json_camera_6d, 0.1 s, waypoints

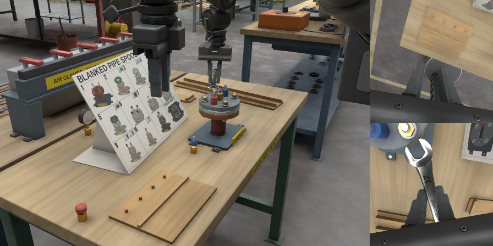R 104 -155 1252, 0 90 43, -99 -7 15, 17. L -46 -67 668, 0 91 42, 36 -40 85, 24. Base. Camera 541, 0 -91 -42
{"right": {"position": [0.104, -0.155, 1.252], "rotation": [-0.161, 0.424, -0.891, -0.987, -0.067, 0.146], "gripper": 0.017}, "left": {"position": [-0.046, -0.067, 0.668], "rotation": [-0.935, -0.149, 0.323, 0.356, -0.395, 0.847], "gripper": 0.024}, "base": [0.000, 0.000, 0.000]}

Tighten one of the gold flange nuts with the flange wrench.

{"right": {"position": [0.106, -0.148, 1.235], "rotation": [-0.164, 0.423, -0.891, -0.986, -0.070, 0.149], "gripper": 0.000}, "left": {"position": [-0.045, -0.067, 0.668], "rotation": [-0.935, -0.150, 0.323, 0.356, -0.395, 0.847], "gripper": 0.024}, "base": [0.000, 0.000, 0.000]}
